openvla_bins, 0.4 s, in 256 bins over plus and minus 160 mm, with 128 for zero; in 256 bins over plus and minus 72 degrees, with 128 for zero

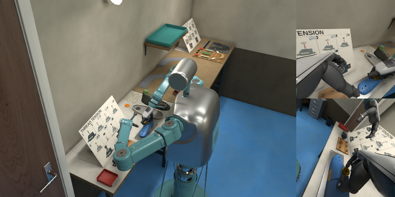R -8 185 2013, -2 81 59, -78 36 -51, 15, tips 17 26 107, 17 68 108, 7 44 65. L -116 174 1833, 48 28 83, 81 22 -54, 85, tips 15 3 125, 21 -96 125, 4 -96 126. Base. Camera 1405, 2 -81 -59

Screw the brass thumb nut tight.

127 127 128 129 85 97 41 128 128 128 128 128 128 128 128 132 128 128 128 128 128 128 226 128 128 128 128 128 128 128 128 128 128 128 128
